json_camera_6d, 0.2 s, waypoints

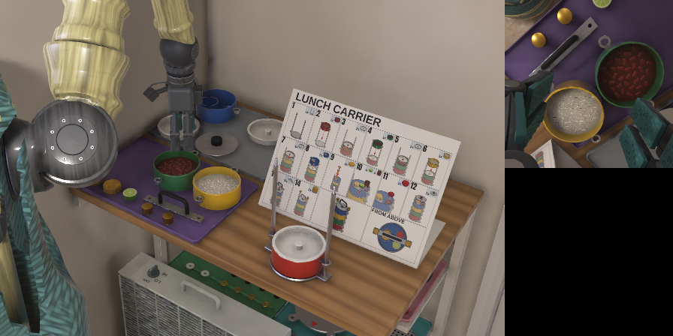R -166 -78 1712, -2 81 59, -3 -59 81, 80. Base. Camera 1985, 2 -81 -59
{"arm": {"position": [-0.166, -0.078, 1.712], "rotation": [-0.999, 0.000, -0.036, -0.030, -0.585, 0.810], "gripper": 0.080}, "base": [0.000, 0.000, 0.000]}

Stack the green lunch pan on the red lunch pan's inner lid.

{"arm": {"position": [-0.194, -0.073, 1.747], "rotation": [-0.965, 0.136, -0.225, -0.262, -0.579, 0.772], "gripper": 0.080}, "base": [0.000, 0.000, 0.000]}
